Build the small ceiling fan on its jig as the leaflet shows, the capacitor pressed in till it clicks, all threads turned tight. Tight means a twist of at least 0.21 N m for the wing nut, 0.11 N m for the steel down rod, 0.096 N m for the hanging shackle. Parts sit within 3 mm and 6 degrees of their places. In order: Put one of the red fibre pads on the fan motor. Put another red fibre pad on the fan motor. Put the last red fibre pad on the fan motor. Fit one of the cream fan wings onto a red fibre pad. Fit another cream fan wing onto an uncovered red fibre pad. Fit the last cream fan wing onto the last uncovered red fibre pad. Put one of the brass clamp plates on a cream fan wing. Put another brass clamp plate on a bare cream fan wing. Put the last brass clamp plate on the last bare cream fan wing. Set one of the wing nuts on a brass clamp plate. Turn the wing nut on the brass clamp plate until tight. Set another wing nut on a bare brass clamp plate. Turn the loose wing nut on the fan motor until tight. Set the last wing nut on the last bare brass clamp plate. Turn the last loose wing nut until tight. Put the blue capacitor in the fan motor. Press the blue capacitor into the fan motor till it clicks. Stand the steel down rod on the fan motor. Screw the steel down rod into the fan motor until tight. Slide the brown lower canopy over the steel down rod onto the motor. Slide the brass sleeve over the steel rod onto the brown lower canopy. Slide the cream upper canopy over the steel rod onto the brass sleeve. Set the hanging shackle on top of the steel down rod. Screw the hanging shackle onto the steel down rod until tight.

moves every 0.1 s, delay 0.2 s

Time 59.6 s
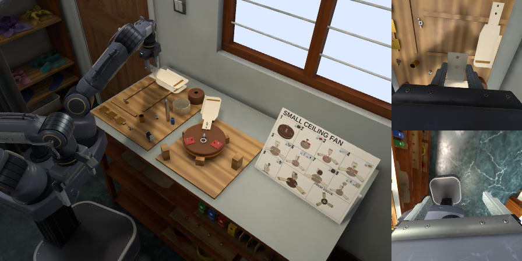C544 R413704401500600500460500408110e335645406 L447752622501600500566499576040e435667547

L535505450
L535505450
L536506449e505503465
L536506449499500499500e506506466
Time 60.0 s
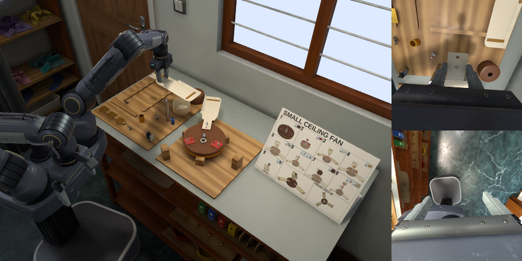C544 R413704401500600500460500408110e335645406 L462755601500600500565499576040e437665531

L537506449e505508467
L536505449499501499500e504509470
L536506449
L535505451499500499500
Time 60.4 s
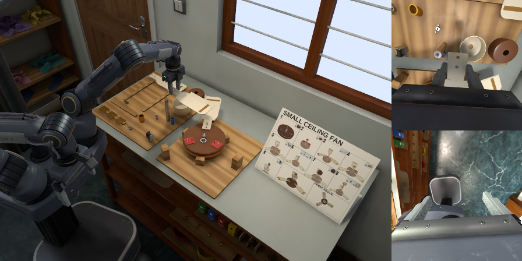C544 R413704401500600500460500408110e335645406 L479759576501600500566500575040e439669517

L536506450
L536505450
L536506449e506518476
L535506451e507520479
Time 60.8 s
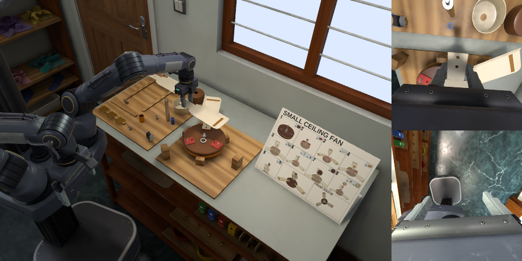C544 R413704401500600500460500408110e334645406 L495761555501600499566500576040e441674506

L537506449e507521482
L536506450e508522486
L535506451e509524488
L532508456499500498500e510525491
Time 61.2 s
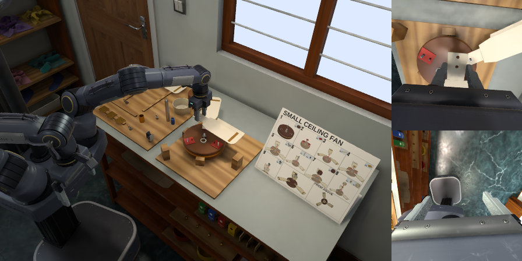C544 R413704401500600500460500408110e334645406 L508764537501600499566500575040e444683498

L527510463
L521513471
L515515480
L508514490
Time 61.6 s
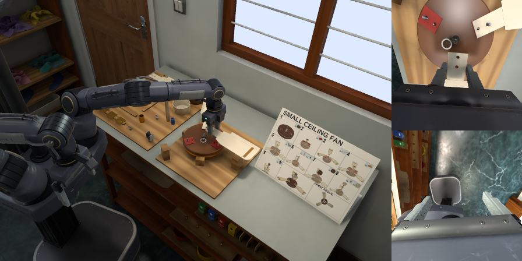C544 R413704401500600500460500408110e334645406 L522769518502600499566500575040e448693495

L503511497
L499506501
hold
L499499500
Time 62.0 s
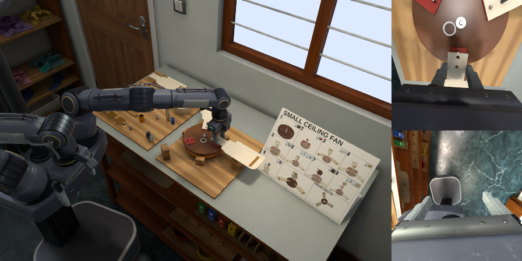C544 R413704401500600500460500408110e334645406 L524774515502600499566500576040e450697495

hold
hold
L499501500498500499500
L499503500
L500504501498500498500
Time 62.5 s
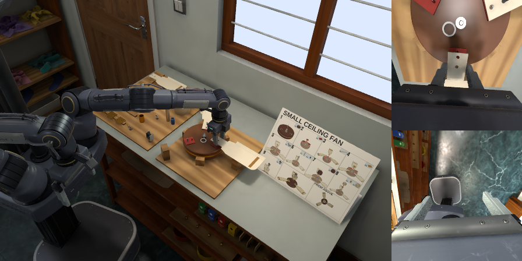C544 R413704401500600500460500408110e334645406 L524774515502600499566500575040e450697495

L500505501
L499505501
L499505500
L499504500
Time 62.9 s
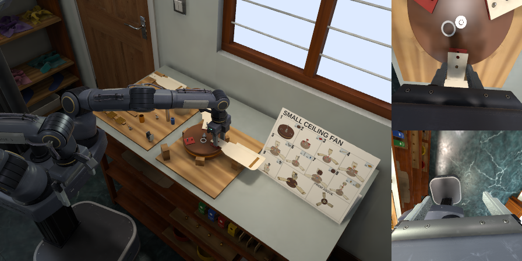C544 R413704401500600500460500408110e334645406 L524777515503600496566500575040e450697495

L499505500
L499505500
L499505500
L499504500500500500514
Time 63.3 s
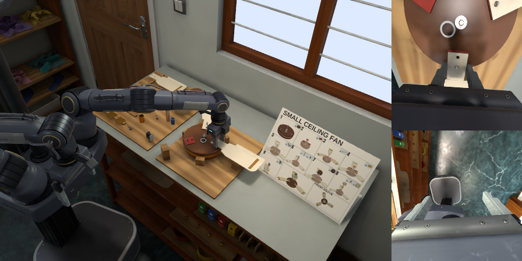C544 R413704401500600500460500408110e334645406 L524780515503600497566500575040e450698495

L499502500
L499500500
hold
hold
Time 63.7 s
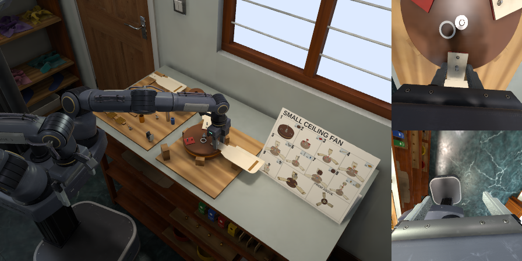C544 R413704401500600500460500408110e334645406 L524781515503600497566500575046e451699495

hold
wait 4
L500499501
hold
L499500501
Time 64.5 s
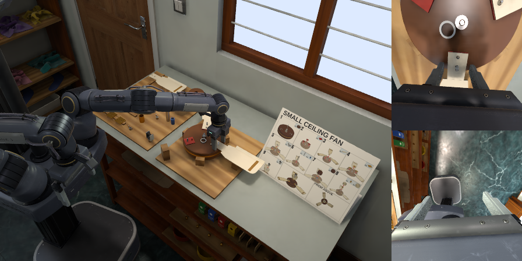C544 R413704401500600500460500408110e334645406 L524781515503600497566500575054e451699495

hold
hold
L499491500
L498484503
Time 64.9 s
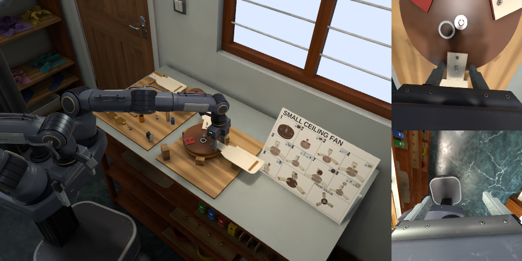C544 R413704401500600500460500408110e334645406 L524781515503600497566500575054e451699495

L493477512
L486477524
L479482538e495481507
L473491548
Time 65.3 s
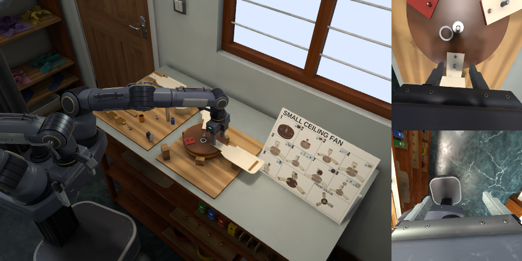C544 R413704401500600500460500408110e334645406 L521772522504600497566500575054e449693497

L470497553
L469501556501500501500
L469502556
L469503556e503492523
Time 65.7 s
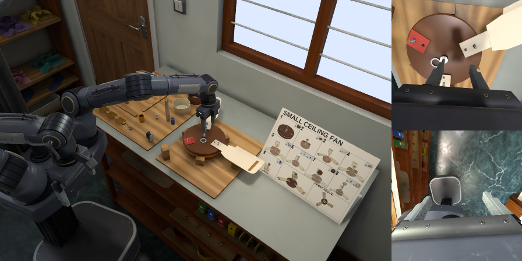C544 R413704401500600500460500408110e334645406 L510771541503600497566500575054e447685503

L468502556e504495525
L470503555
L470502554500500501500
L469502555
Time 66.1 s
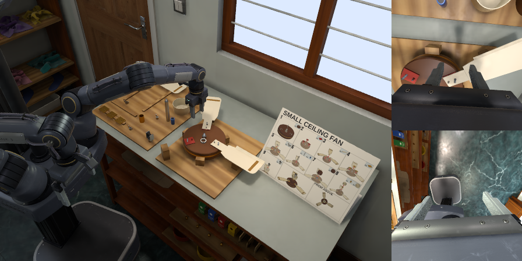C544 R413704401500600500460500408110e334645406 L496773568503600497566500575054e448682513

L469503555501500501500
L469503555e504504533
L470502554
L469502555
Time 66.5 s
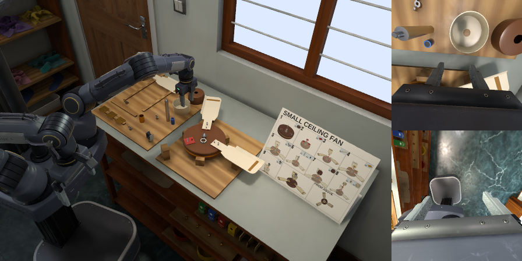C544 R413704401500600500460500408110e334645406 L484775591502600498566501575054e450682528

L469502556
L469502555501500501500
L469502555e498514539
L470503554e496516540
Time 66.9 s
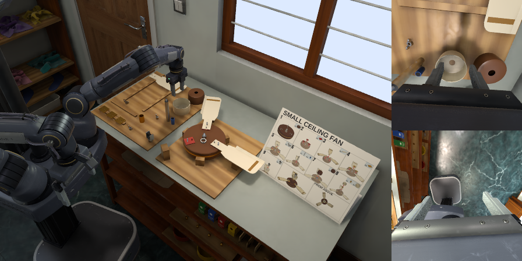C544 R413704401500600500460500408110e335645406 L471776614501600498566501575054e449684545

L470503553501499500500e493517541
L470502554e490519543
L470502554
L469502555
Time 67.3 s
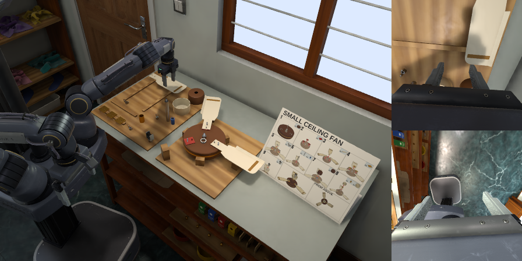C544 R413704401500600500460500408110e335645406 L461777634500600499565501576054e446692563

L469503554
L470503553501500500500
L472505548
L476507541
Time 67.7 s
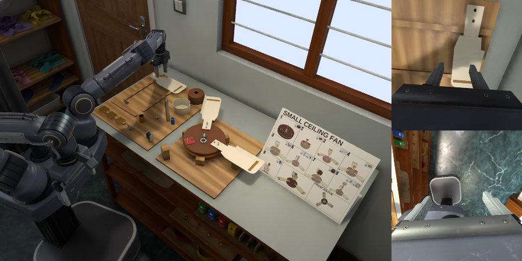C544 R413704401500600500460500408110e335645406 L447779660500600499565501576054e437702583

L481511533
L487514523
L493514512
L497512504
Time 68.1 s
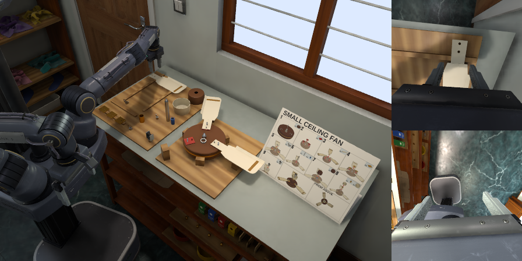C544 R413704401500600500460500408110e335645406 L440784672500600499565501576054e425713596

L500506500
hold
L499499499
hold
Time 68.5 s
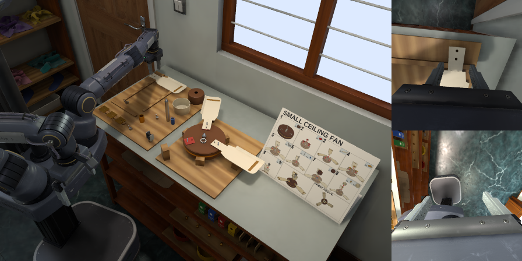C544 R413704401500600500460500408110e335645406 L440787673500600500565500576054e424716597

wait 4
L499499499
hold
hold
L498504499
L498511498
L498517498500501500500
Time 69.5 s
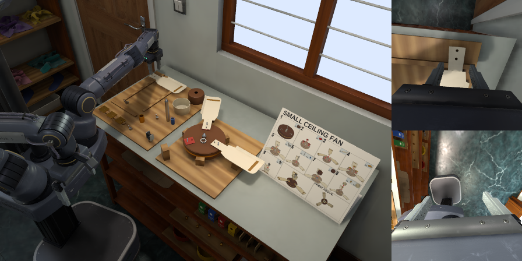C544 R413704401500600500460500408110e335645406 L439788673500600500565500576054e424716597

L499519499
L498516500
L499511500501500500460
L499505500501500500460
